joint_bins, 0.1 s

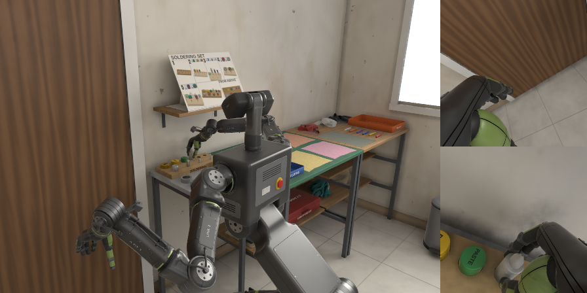R joints 102 48 -108 78 -104 47 -124, 653 -286 52, 10 20 -97, 98 -21 6, 23, tips 16 26 125, 25 65 125, 6 64 125, -10 43 57, -22 42 51. L joints -48 42 94 114 90 -98 -24, 156 569 64, 0 0 -100, -100 0 0, 96, tips 15 12 123, 21 -106 124, 4 -106 125, -13 -107 122, -28 -104 102. Torso joints 262. Base. Camera -716 1004 711, 63 -71 -31, -75 -67 0

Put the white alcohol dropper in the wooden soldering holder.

128 128 128 129 128 128 129 25 127 124 129 128 131 129 128 129 129 128 128 128 128 128 128 128 128 128 128 128 128 128 255 128 128 128 128 128 128 128 128 128 128 128 128 128 128 128 128 128 128 128
